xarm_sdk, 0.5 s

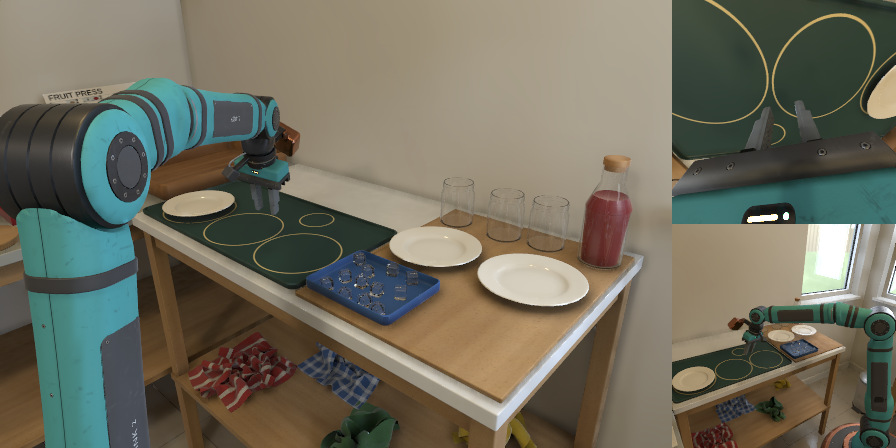R 694 345 83, 20 18 -96, -20 97 14, 31. Camera -60 -451 500, 72 57 -40, 61 -79 -4
arm.set_servo_cartesian([694.3, 345.4, 82.6, 171.9, 13.3, -170.0])
arm.set_gripper_position(240)

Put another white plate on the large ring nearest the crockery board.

arm.set_servo_cartesian([713.8, 275.3, 87.4, 197.5, 8.5, -159.9])
arm.set_gripper_position(260)
